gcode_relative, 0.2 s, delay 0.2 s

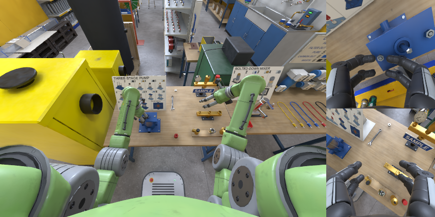R 532 -281 289, 41 28 -87, 57 -82 0, 86, tips 19 -51 147, 18 51 147, -18 51 147, -18 -50 147. L 482 164 141, 0 0 -100, -49 -87 0, 21, tips 18 19 131, 18 -18 131, -18 -19 130, -18 18 131. Base. Head 0 55. Camera 104 -1 808, 57 0 -82, 0 -100 0

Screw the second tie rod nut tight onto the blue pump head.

T1 G91 G1 X0.0 Y0.0 Z0.0 A0.0 B0.0 C0.0 S86.0
T2 G91 G1 X0.0 Y0.0 Z0.0 A0.0 B0.0 C0.0 S12.0
T2 M100 (thumb) 0.0 -6.2 -0.1
T2 M100 (index) 0.0 5.2 0.0
T2 M100 (middle) 0.0 5.1 0.1
T2 M100 (ring) 0.0 -5.3 -0.2
